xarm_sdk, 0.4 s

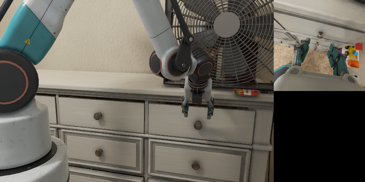R 651 99 145, 42 45 -79, 72 -69 -1, 71. Camera 49 -582 415, 44 87 -22, 89 -45 0
arm.set_servo_cartesian([650.6, 99.4, 145.3, -179.6, -38.2, 45.9])
arm.set_gripper_position(501)

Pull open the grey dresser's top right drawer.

arm.set_servo_cartesian([670.4, 115.4, 104.8, -180.3, -42.0, 47.4])
arm.set_gripper_position(503)
